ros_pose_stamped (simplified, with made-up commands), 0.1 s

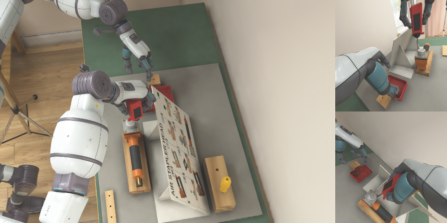R 697 132 311, 4 -2 -100, 89 45 3, 36, tips 20 27 153, 30 82 154, 6 85 154. L 689 353 192, 7 -35 -94, -84 49 -24, 48, tips 22 -11 153, 22 -104 155, 9 -54 93. Base. Camera 816 -545 1465, -1 50 -87, 100 4 2
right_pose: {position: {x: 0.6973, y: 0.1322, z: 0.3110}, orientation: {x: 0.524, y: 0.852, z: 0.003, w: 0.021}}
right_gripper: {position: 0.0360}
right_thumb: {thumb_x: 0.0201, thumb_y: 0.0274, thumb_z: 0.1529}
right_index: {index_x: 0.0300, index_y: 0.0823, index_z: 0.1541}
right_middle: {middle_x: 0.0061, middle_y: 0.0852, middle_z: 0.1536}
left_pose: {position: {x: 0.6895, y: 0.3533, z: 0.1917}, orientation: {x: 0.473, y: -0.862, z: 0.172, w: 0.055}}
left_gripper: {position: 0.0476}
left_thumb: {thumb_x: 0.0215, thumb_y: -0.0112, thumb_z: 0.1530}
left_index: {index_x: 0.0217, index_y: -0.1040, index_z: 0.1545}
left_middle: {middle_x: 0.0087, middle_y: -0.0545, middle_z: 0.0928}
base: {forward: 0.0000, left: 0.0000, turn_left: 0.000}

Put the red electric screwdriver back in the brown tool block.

right_pose: {position: {x: 0.6981, y: 0.1317, z: 0.3150}, orientation: {x: 0.486, y: 0.874, z: 0.004, w: 0.021}}
right_gripper: {position: 0.0206}
right_thumb: {thumb_x: 0.0349, thumb_y: 0.0668, thumb_z: 0.1397}
right_index: {index_x: 0.0291, index_y: 0.0606, index_z: 0.1470}
right_middle: {middle_x: 0.0066, middle_y: 0.0716, middle_z: 0.1491}
left_pose: {position: {x: 0.6900, y: 0.3534, z: 0.1909}, orientation: {x: 0.474, y: -0.862, z: 0.171, w: 0.055}}
left_gripper: {position: 0.0472}
left_thumb: {thumb_x: 0.0215, thumb_y: -0.0107, thumb_z: 0.1530}
left_index: {index_x: 0.0218, index_y: -0.1039, index_z: 0.1545}
left_middle: {middle_x: 0.0088, middle_y: -0.0545, middle_z: 0.0923}
base: {forward: 0.0001, left: 0.0001, turn_left: 0.000}
